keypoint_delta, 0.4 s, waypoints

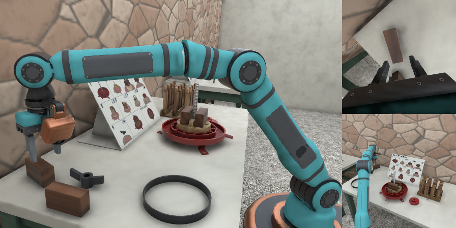R -322 326 627, 0 100 0, 62 0 78, 55. Base. Camera 418, 2 30 95, 100 -5 0

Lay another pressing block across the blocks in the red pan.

R492544496499500501500500500 B500500500
